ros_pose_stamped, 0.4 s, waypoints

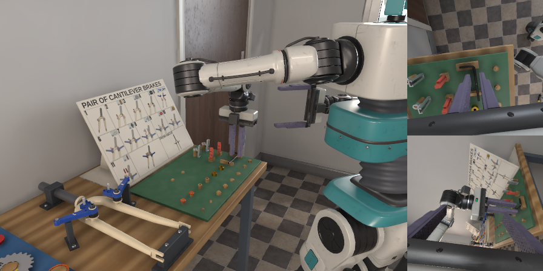R 362 120 198, 12 99 0, 0 0 -100, 128. L 365 286 40, 0 0 -100, -76 -65 0, 20. Base. Camera -550 754 513, 87 -32 -37, -34 -94 1
right_pose: {position: {x: 0.3615, y: 0.1196, z: 0.1982}, orientation: {x: -0.706, y: 0.042, z: -0.041, w: 0.706}}
right_gripper: {position: 0.1280}
left_pose: {position: {x: 0.3655, y: 0.2864, z: 0.0404}, orientation: {x: 0.909, y: -0.417, z: 0.000, w: 0.001}}
left_gripper: {position: 0.0197}
base: {forward: 0.0000, left: 0.0000, turn_left: 0.000}

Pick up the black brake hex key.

right_pose: {position: {x: 0.3613, y: 0.1194, z: 0.1985}, orientation: {x: -0.706, y: 0.042, z: -0.041, w: 0.706}}
left_pose: {position: {x: 0.3653, y: 0.2859, z: 0.0263}, orientation: {x: 0.909, y: -0.416, z: 0.000, w: 0.002}}
